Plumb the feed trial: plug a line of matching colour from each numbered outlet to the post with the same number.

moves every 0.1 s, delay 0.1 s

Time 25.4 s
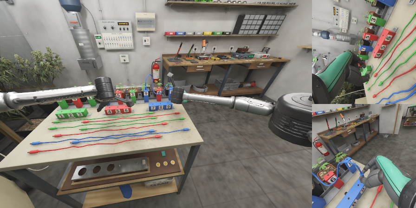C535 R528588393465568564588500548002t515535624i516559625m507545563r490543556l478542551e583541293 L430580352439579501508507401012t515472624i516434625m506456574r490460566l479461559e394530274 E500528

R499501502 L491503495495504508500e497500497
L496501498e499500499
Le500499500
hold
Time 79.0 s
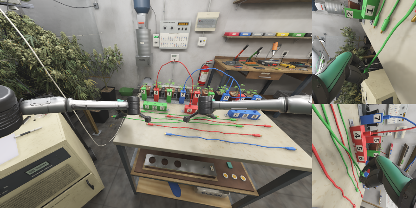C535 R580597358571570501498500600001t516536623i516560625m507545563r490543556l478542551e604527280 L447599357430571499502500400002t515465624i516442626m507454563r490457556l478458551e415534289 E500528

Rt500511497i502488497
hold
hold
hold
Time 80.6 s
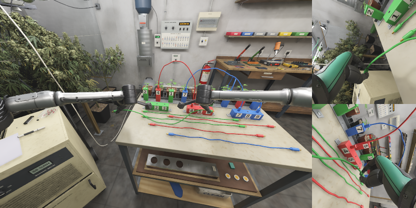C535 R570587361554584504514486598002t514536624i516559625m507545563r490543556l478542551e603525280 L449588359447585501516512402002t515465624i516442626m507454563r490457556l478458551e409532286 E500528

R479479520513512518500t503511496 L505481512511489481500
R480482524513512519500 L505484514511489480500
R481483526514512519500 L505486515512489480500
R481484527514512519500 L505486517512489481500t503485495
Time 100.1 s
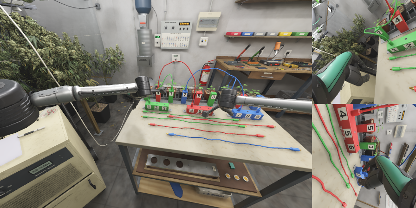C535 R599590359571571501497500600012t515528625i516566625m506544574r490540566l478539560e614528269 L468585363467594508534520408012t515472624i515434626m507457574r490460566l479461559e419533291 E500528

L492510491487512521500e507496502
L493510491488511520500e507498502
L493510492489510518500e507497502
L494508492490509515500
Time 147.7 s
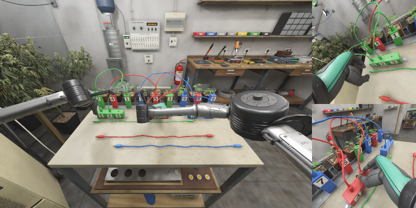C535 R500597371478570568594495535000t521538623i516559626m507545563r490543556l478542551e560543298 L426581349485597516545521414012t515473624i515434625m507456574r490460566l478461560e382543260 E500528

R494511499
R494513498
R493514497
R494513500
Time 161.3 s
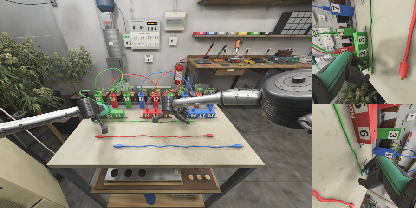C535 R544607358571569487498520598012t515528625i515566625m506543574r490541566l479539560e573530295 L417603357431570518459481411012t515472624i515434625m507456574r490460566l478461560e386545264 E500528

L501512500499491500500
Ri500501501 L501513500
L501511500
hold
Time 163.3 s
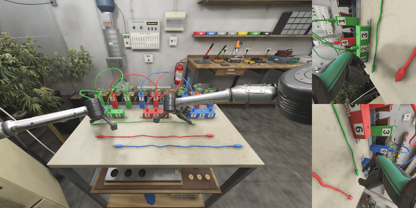C535 R546601354571570490498516599012t515528625i515566625m507544574r490541566l479539560e578526294 L416601353428570503482486403012t515472624i515434625m507456574r490460566l478461560e388546267 E500528

R510496507510499500500 L493496507509487499500
R509497506509499500500 L494496506508489499500
R506497503506500500500 L497497504505493500500
hold
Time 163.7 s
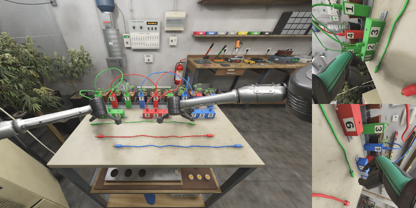C535 R549599357571571500497502600012t515528625i515566625m507544574r490541566l479539560e581525292 L413600355429571499500499400012t515472624i515434625m507456574r490460566l478461560e390547270 E500528

hold
R500500500
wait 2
R500501500
hold
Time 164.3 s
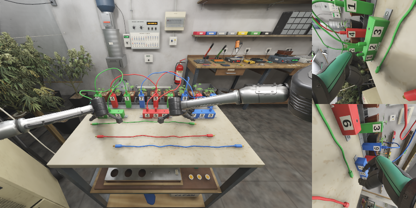C535 R550599357571571502498500600012t515528625i515566625m507544574r490541566l479539560e582524292 L413599356429570498503500400012t515472624i515434625m507456574r490460566l478461560e391547270 E500528

R500501500
hold
hold
hold
R499508498500505500500 L501511498500497499500
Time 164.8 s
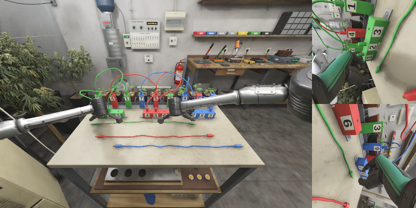C535 R550599357571571502498500600012t515528625i515566625m507544574r490541566l479539560e582525292 L413599356429570498503500400012t515472624i515434625m507456574r490460566l478461560e391547270 E500528

R499516497500510500500 L502522497500495499500e506505506
R499522498500510500500 L502526498
R500520500500507500500 L501520500500498500500
R500516500 L500516499
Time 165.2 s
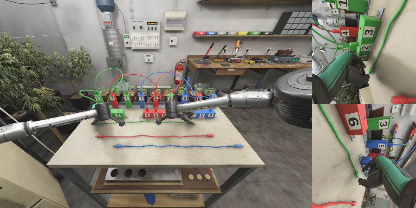C535 R550606356570571494509500600012t515528625i515566625m507544574r490541566l479539560e578529294 L414607355430571495507500400012t515472624i515434625m507456574r490460566l478461560e392549272 E500528

R500512499 L500511499
R500507499 L500506499
L500502500
hold
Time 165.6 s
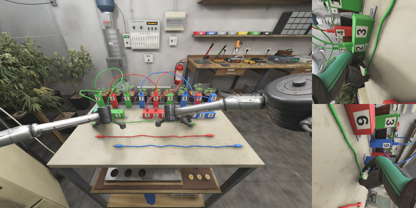C535 R550610356570571493511500599012t514528625i515566625m507544574r490541566l479539560e576532295 L414611355430571494508500400012t514472624i515434625m507456574r490460566l478461560e393551273 E500528

hold
Rt501506500i501495500 Lt501496500i501505500
R501501500500501500500
Rt501506500 Lt501496500i501506500
Rt501506500i501494500 Lt501496500i501507499
R500502500t501506500i501494500 Li501508499
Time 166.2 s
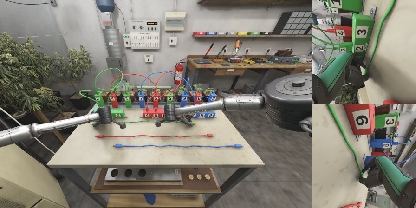C535 R550610356570571492511500599006t514533625i515564626m507543574r490541566l479539560e575532295 L414611355430571495508500400009t514470624i515435626m507456574r490460566l478461560e393551273 E500528

Rt501506500i501493500 Lt500496500i501508499
Rt501505498i501492498 Lt501496500
Rt502516494i503482494m500500498r500500498l500501498 Lt501501500
Rt503525489i505473488m500500497r500500497l501500497 Lt501491497i502513496m500500499r500500499l500500499
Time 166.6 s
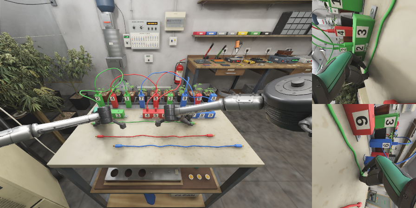C535 R550609357570571492511499599001t514536625i515562627m506543574r490541566l479539560e575532295 L414611355430571495508501400003t515466624i515440626m507456574r490460566l478461560e393551273 E500528

R500501499t504528487i506470485m500500497l501500497 L500501499t502481493i504522491m500500497r500500497l501500497
R500496499t503528487i506469485m500500497r500500497l501500497 L500496499t503473488i506529486
R499490499i506470486m500500497r500500497 L501489499t503474489m500500497r500500497
R498480500t503525489i505473488m500500497l500500498 L501479500t503477491i505525489m500500497r500500497l501500498
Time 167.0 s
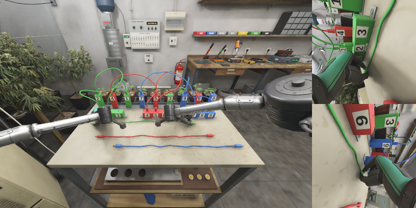C535 R550609357570571492511499599000t515538624i515560626m507544571r490540563l479539557e575532295 L414610355430571495508500400001t515465624i516442626m507456572r490460564l479461558e393551273 E500528

R498475500t502517494i503481493m500500497r500500497l500500498 L502475499t502485495i503517493m500500497l501500498
R499481500t502513496i503485495m500500497l500500498 L502482499t501488496i502513495m500500497r500500497l500500498
R499492500m500500497r500501497l500501498 Lm500500497l500500498
Rm500500497r500501497l500501498 Lm500500497r500499497l500500498
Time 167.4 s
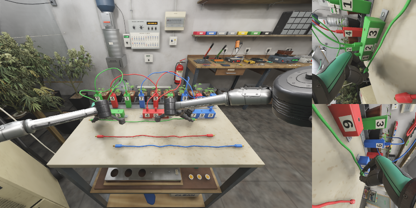C535 R549601357570571492511500599000t515537625i515560626m507544567r490540560l479539554e577528294 L414602355430571495508500400001t515465624i516442626m507456568r490460560l479461555e392548272 E500528

Rt501515495m500500497 Lm500500497l500499498
hold
R500498499m500501498r500501499l500501499 L500497499500499500500m500499498r499499499l500499498
R501489499503502504500 L500488499504497496500
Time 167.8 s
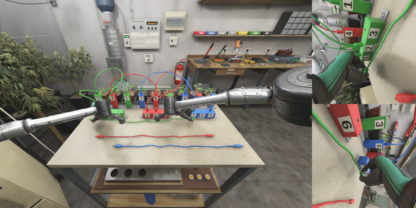C535 R549601356570571492511500599000t515537625i517560626m507544564r490541557l478540552e577527294 L415602354430571494508500400001t515465624i516442626m507456565r490459558l479460553e392548272 E500528

R502478500506505509500 L499478500507494492500
R502469500508507513500 L498470500510491488500m500500499r500499499l500499499e492491492
R501465500509508515500 L499466499512489487500e493489493
R500464503510509516500 L504466499514488485500
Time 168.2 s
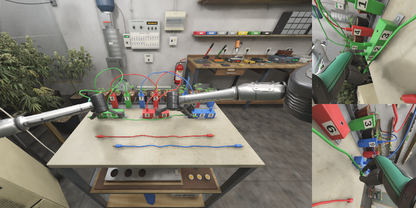C535 R549594356562578493517495598001t515537625i517560626m507545563r490542556l478541551e581524292 L414595354437578495516507402002t515465624i516442626m507455563r490459557l478459551e390547270 E500528

R498466507511510517500 L507470500515487484500
R496471510512510518500 L508478500515486483500
R495477513512510519500t503515495i501485495r500501499 L507486500515486483500
R493481515512510519500 L508491499515486483500
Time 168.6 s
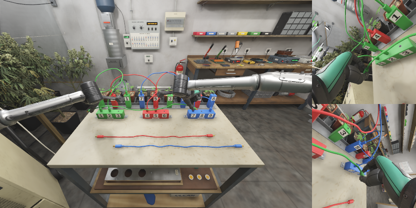C535 R547581359541591500532486594001t514537625i517560626m507545562r490542556l478541551e588520288 L417584355456590503536521409002t515465624i516442626m507455563r490458556l478458551e388544268 E500528

R492483517512510519500 L509493499515487483500
R490485519512510519500 L510494499515487483500
R490486519512511519500 L510496500515486483500
R490486519513511519500 L512496500515486483500
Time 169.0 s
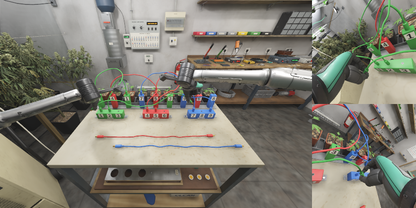C535 R543574367515598511549482585001t515537625i515560626m507545562r490543556l478541551e591521287 L422581355476596517559528424002t515465624i516442626m507455563r490458556l478458551e387546266 E500528

R490486519513510519500 L512497500515487483500e501504500
R490487519513510518500 L512498500515487484500e500503500
R490488518512510518500 L511499500515486483500
R490490518512510519500 L511501500515486483500
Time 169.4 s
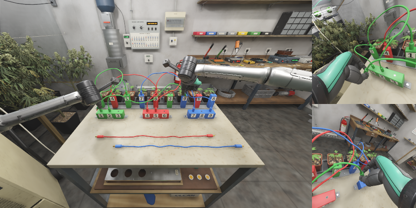C535 R538569375492596528566484573001t515537625i515560626m507545562r490543556l478541551e591523288 L427580356493594535578527443002t515465624i516442626m507455563r490458556l478458551e387548266 E500528

R491493518512510519500 L510501502516487483500
R492500519512509518500 L512504505515487483500
R492505521512509517500 L514508508515487484500
R494512521510508514500t502516494i503483494 L512513513513489485500
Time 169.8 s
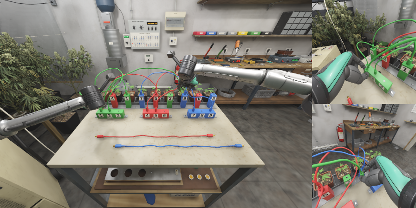C535 R533565383473585545579492561001t515537625i515560626m507545562r490543556l478541551e590526289 L432580358506584554592516465002t515465624i516442626m507455563r490458556l478458551e388551266 E500528

R496517519508506512500t502515495i503485495 L508518517511490487500
R497517516507505510500 L505518517509492490500
R498513512506504508500t501516494i502483494 L504515513507494492500
R499507506t501514495i501485495 L502508507505497495500
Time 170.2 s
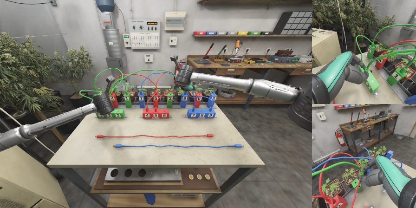C535 R531571392464573557585500553001t515537625i516560626m507545562r490543556l478541551e588532291 L436586364511572568598504481002t515465624i516442626m507455563r490458556l478458551e393558270 E500528

R500502501501501502500i502485495 L500502502
hold
Rt502515495
R500500500
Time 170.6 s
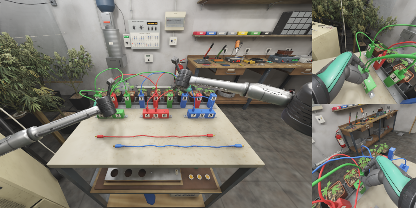C535 R530573393462570560586503551001t515537625i515560626m507545562r490543556l478541551e587534291 L436588366512569572599500484002t515465624i516442626m507455563r490458556l478458551e394559270 E500528

hold
R494501501 L506502502e505498505
R485503501 L514505505
R481505502 L517507507
